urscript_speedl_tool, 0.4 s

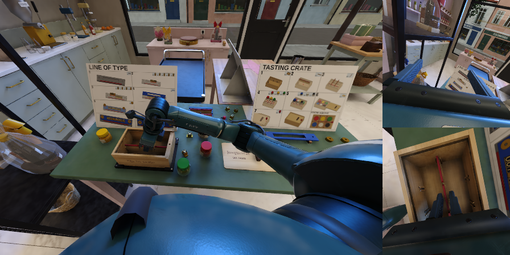R -181 430 310, -39 92 3, 7 -1 100, 16. L -448 -17 53, -42 7 91, 90 -8 42, 110. Base. Head -19 46. Camera 477, 0 72 70, 100 0 0

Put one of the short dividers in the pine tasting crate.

speedl(in_tool([0.030, 0.043, -0.168, 0.00, 0.00, 0.00]), a=5) # right
rq_move(216) # right
speedl(in_tool([0.000, 0.000, 0.000, 0.00, 0.00, 0.00]), a=5) # left
rq_move(0) # left
set_base([0.000, 0.000, 0.000])
set_head([0.00, 0.00])
